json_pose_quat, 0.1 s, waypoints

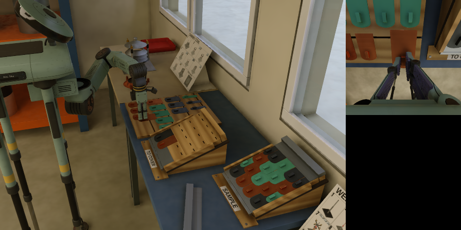R 519 -56 86, 4 0 -100, -6 -100 -1, 11. Base. Camera 169 -1491 942, 29 81 -50, 94 -34 0
{"arm": {"position": [0.519, -0.056, 0.086], "rotation": [0.003, -0.999, 0.029, -0.019], "gripper": 0.011}, "base": [0.000, 0.000, 0.000]}

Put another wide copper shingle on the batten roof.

{"arm": {"position": [0.523, -0.201, 0.104], "rotation": [0.000, -0.994, 0.028, -0.110], "gripper": 0.000}}
